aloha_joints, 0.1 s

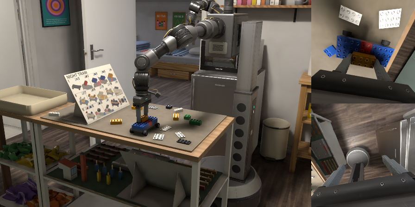R joints 118 35 -98 132 -80 22 -172, 403 -219 351, 0 0 -100, 0 -100 0, 110. L joints 74 90 -116 62 -51 18 70, 225 793 77, 0 0 -100, -2 100 0, 63. Torso joints 822. Base. Camera -608 2131 637, 47 -83 -29, -87 -49 0
[1.283, 1.569, -2.030, 1.088, -0.882, 0.321, 1.229, 0.57, 2.057, 0.610, -1.717, 2.309, -1.400, 0.384, -3.008, 1.00, 0.822, 0.000, 0.000, 0.000]

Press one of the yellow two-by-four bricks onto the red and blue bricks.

[1.265, 1.549, -2.048, 1.066, -0.852, 0.343, 1.241, 0.48, 2.059, 0.598, -1.715, 2.302, -1.401, 0.389, -3.004, 1.00, 0.821, 0.000, 0.000, 0.000]
